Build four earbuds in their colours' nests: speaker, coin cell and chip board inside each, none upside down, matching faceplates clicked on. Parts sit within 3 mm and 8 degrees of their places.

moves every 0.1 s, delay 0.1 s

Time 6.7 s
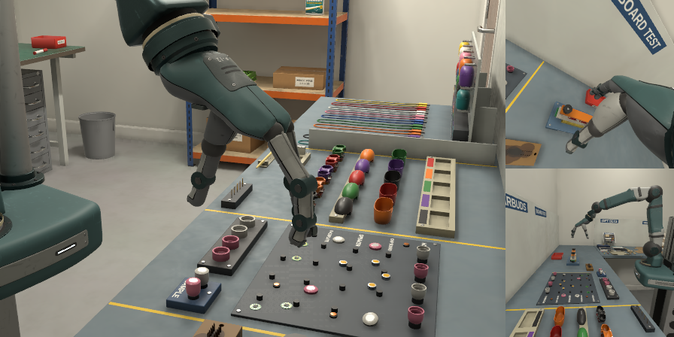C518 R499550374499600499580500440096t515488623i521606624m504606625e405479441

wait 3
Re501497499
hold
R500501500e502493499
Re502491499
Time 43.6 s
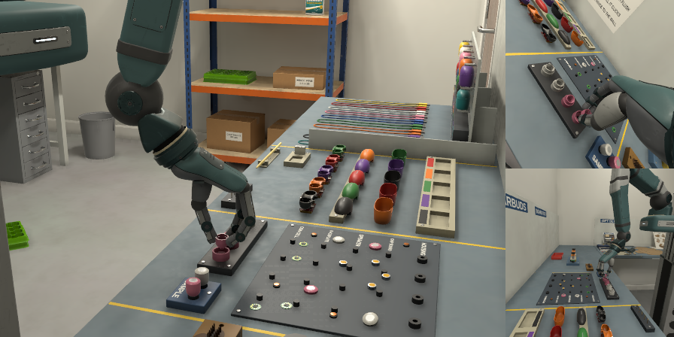C518 R489593454500600500600500502011t516534625i521558625m504560626e475453450

hold
R500500500500500500500
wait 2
R501502500t499511497i500496499m500493497
R501504500
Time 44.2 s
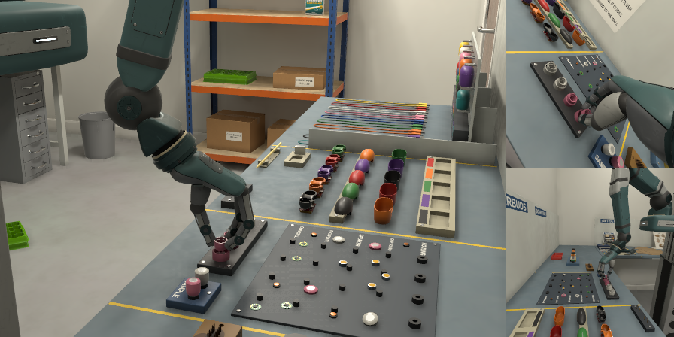C518 R489594454500600500600500503011t516534625i521558625m504560626e476455450

R500504500
Rt499508498i499497499m500494498
R500501500t500503499i500499499m500498499
Rt500499500i500501500m500501500
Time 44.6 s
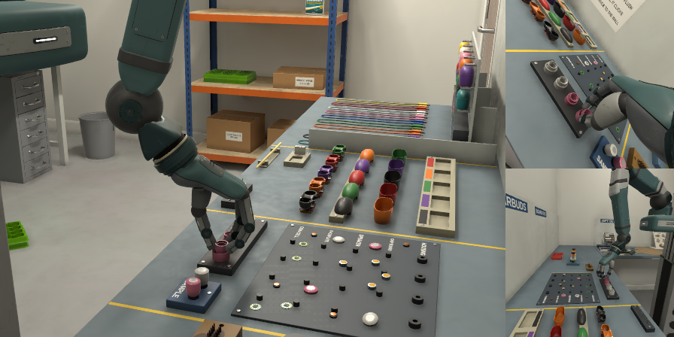C518 R489596454500600500600500503011t515533625i521559625m504560626e476456450

Rt500497500i500503500m500504500
Rt500496499i500505500m500506500
Rt500494499i500507500m501508500
Rt500496500m501504500
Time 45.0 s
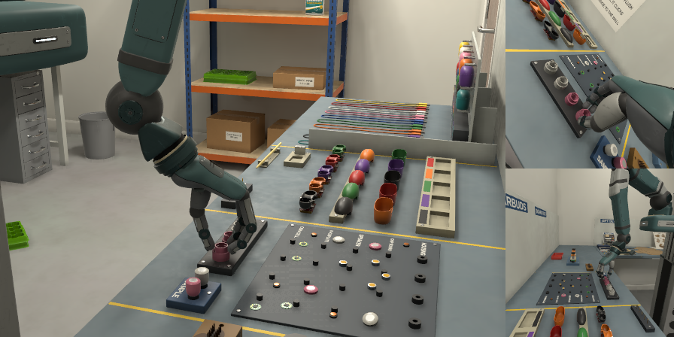C518 R489596454500600500600500503019t515529624i521563625m504565625e476456450

Rt500498500
R500499500
R500495500
R500490500
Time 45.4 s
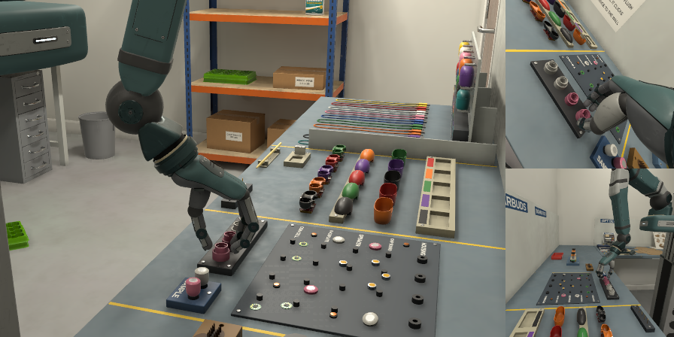C518 R489596454500600500600500503026t515526624i522567625m505567625e476456450

R499487500
R500487500
R500491500
hold
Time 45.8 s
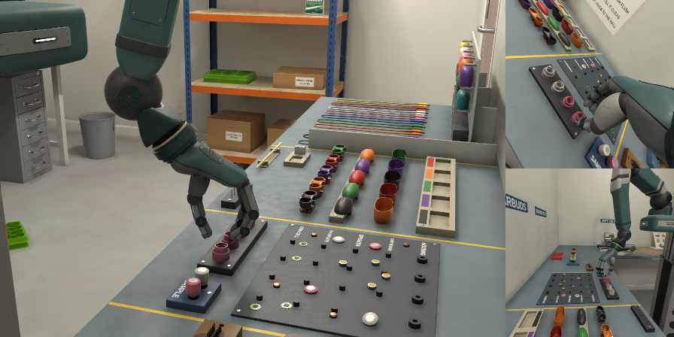C518 R489590455500600500600500503026t515526624i522567625m505567625e474451450

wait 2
Rt504502500i500504501
Rt528515497i501520501m499513504
Rt547534485i503551492m499542503
Rt545550469i504560480m500570487
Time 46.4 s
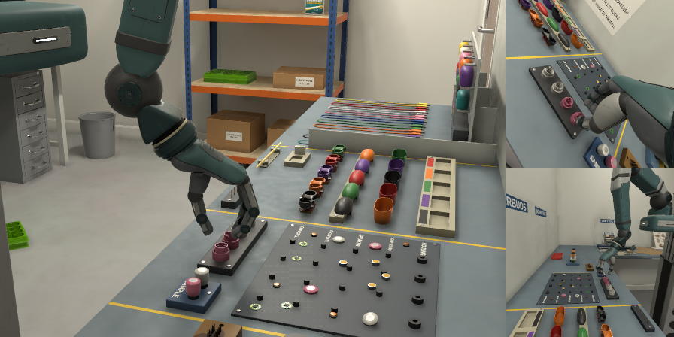C518 R489590455500600500600500503027t524530624i522574626m504571627e474450450

Rt519557458i503548476m501565476
Rt495546463i502526480m501538479
Rt487527478i501512488m500514489
Rt492509494i501504496m500501498
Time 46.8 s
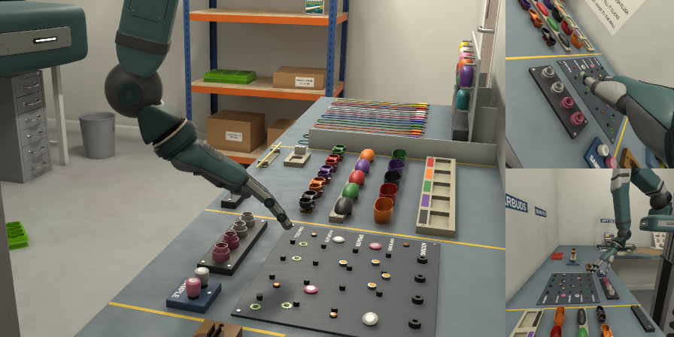C518 R489590455500600500600500503035t568592582i526637603m504647609e474450450

Rt496497505i501495505m500476515
Rt493489514i502481516m500420514
Rt485483516i502475518m501397474
Rt477481515i502481513m501425440
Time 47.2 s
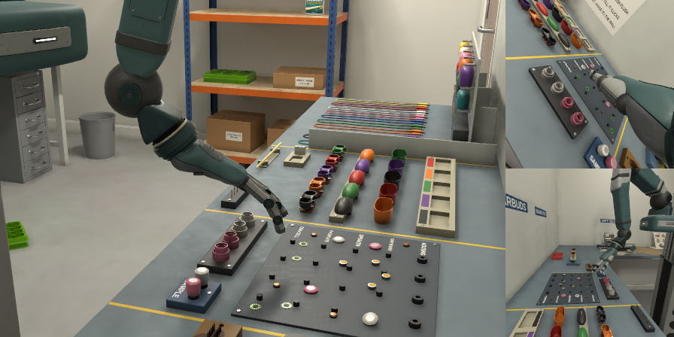C518 R489590455500600500600500503000t554594586i528629610m504591626e474450450

Rt481488506
Rt489496500i500493504
Rt497498499i499494503m500501493
Rt500497501
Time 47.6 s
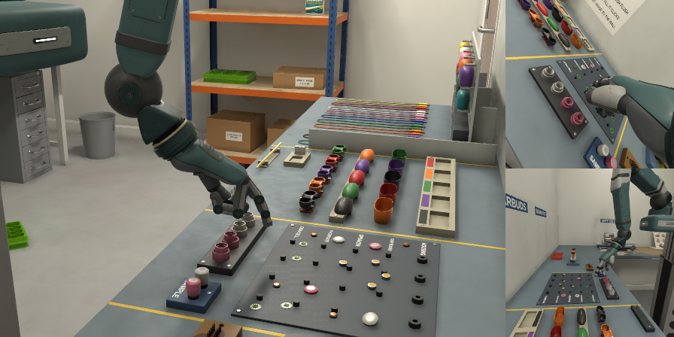C518 R489590455500600500600500503000t533581595i529614620m505540566e474450450

R502500499t501497501
R507501498i500499500
R514502498500501500500t500499500
R520505497500501499500
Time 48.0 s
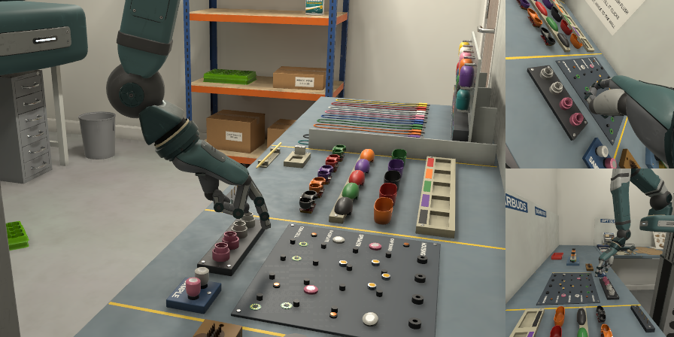C518 R490590454500600500600500503000t533578595i528610622m505540564e474450450

R524509496500501498500
R523514496500501497500
R518516497
R509515498
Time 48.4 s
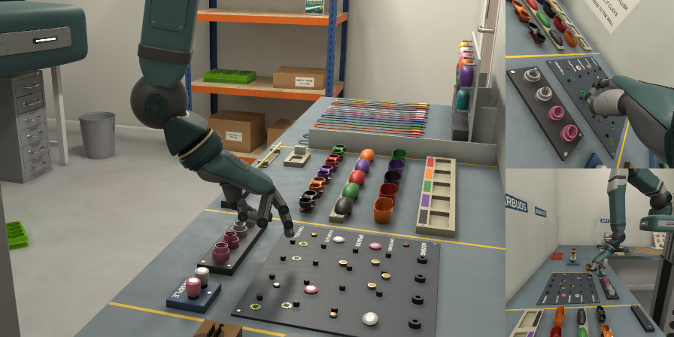C518 R500594453502600500600498501000t533578595i529610621m505540564e476454449

R503510499
hold
hold
hold
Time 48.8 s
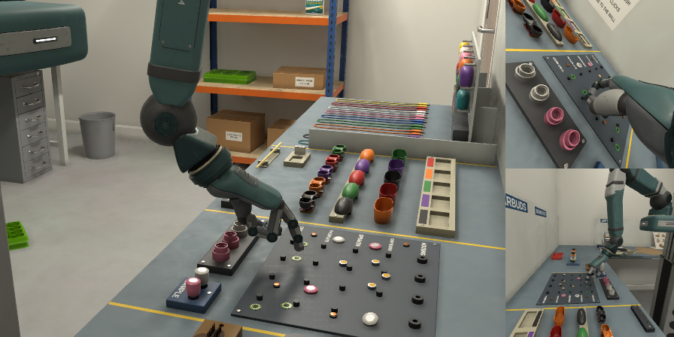C518 R502599452503600500600497501000t533578595i529610621m505540564e477459448

R499506502
R498511504
R498511503500499500500
R499508502
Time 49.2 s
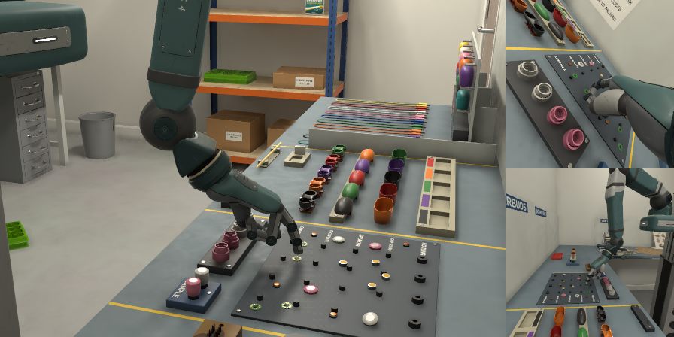C518 R502601453503600500600497501000t533578595i529610621m505540564e478461449

R500504504500499500500
R500501507500498500500
R500501508500498500500
R500501508500498500500
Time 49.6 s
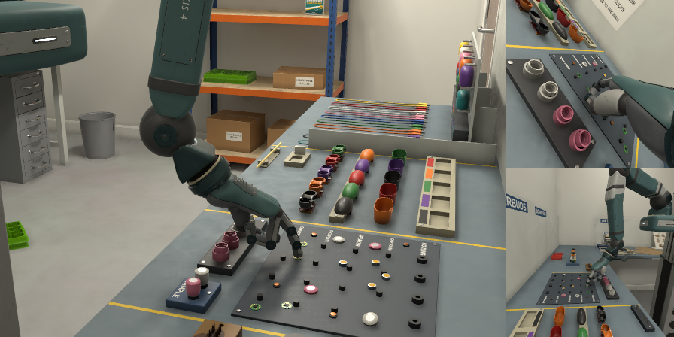C518 R502603455504600500600496504000t533578595i529611621m505540564e479463451

R500498505
R500494502i500498501
R500490498
R500488495500501501500
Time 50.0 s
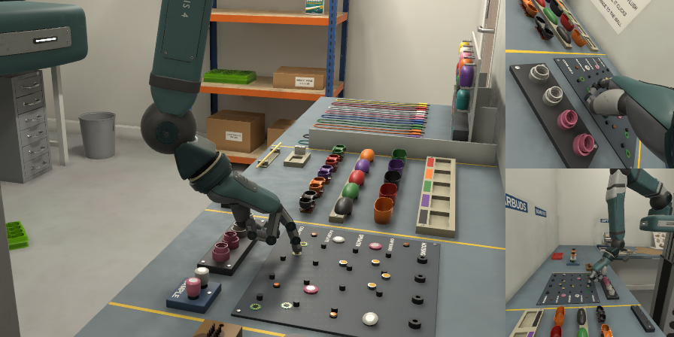C518 R502602457504600500600496505000t533578595i529610621m505540564e478462452

R500492495i500501500
hold
hold
hold
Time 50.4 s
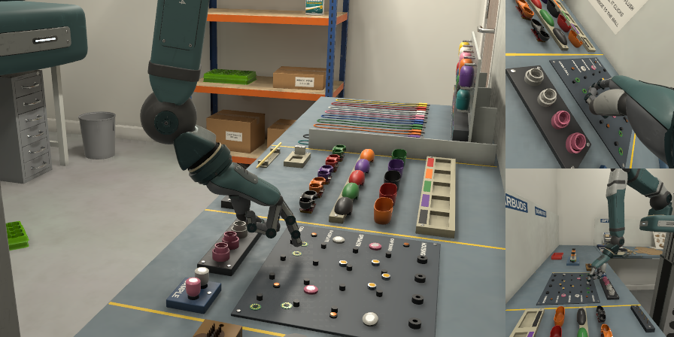C518 R502598456503600500600497504000t533578595i529610622m505540564e477459451

R502499503
R504500508500498500500
R507500512500497500500
R507500515500496500500
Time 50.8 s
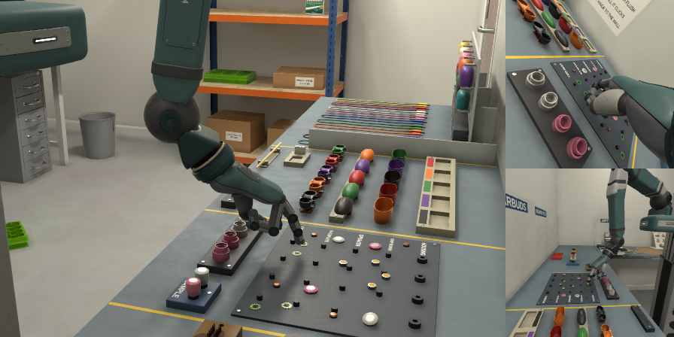C518 R503598458503600500600497506000t533578595i529610622m505540564e477459452

R507500514500496500500
R506500511
R503500506
hold
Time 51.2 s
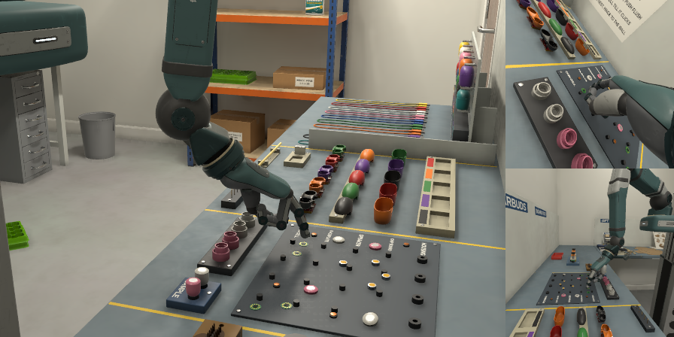C518 R506599463503600500599497510000t533578595i529610622m505540564e477459456

hold
R500505504500499499500
R499510506500498499500
R499511504
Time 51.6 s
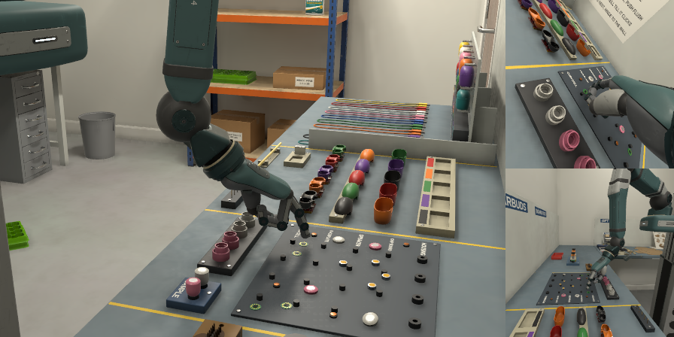C518 R506600464504600500599496511000t533578595i529610622m505540564e477459457

R499508502
R498504503500499500500
R497502506
R496501508500498501500
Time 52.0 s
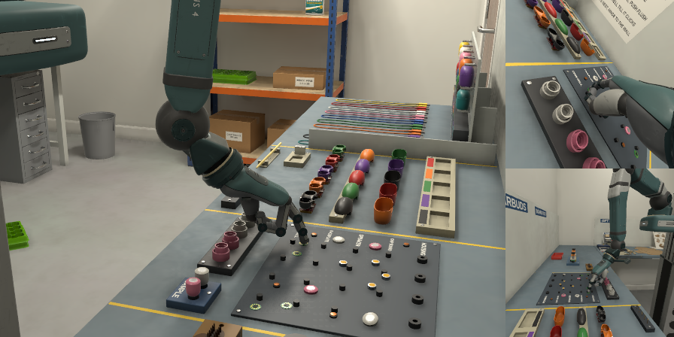C518 R505603465504600500599496512000t533578595i529611621m505540564e478463458

R496501508500498501500
R495501507500498501500i501499500
R495501507500498500500
R496501508500497500500i500498500
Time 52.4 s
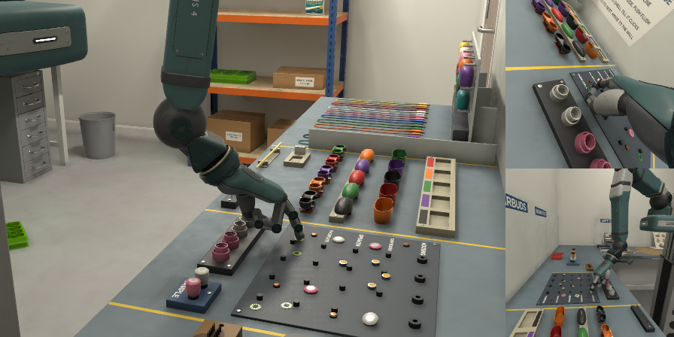C518 R504603469504600501599496515000t533578595i529612621m505540564e478463460

R496500507i500497501
R497497504500499501500
R499494501
R501491498
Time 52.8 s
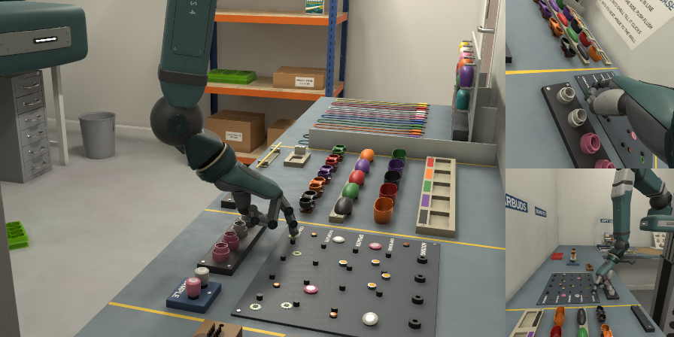C518 R502602471504600501598496517000t533578595i529609621m505540564e477463462

R501489495500501500500i500501500
R500492496
R500497498
hold
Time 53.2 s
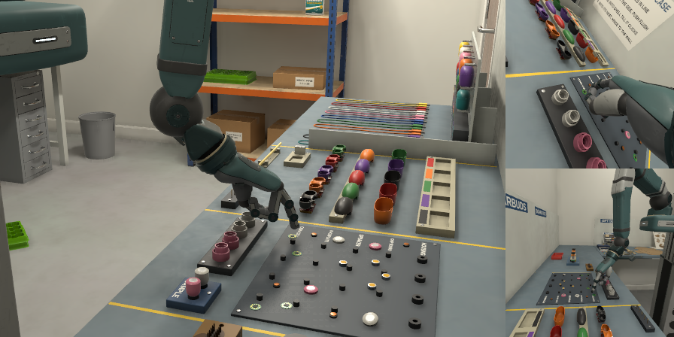C518 R503598470504600501599496516000t533578595i529610621m505540564e476459461

hold
R500494499
R500488497500501500500
R503485488500503500500
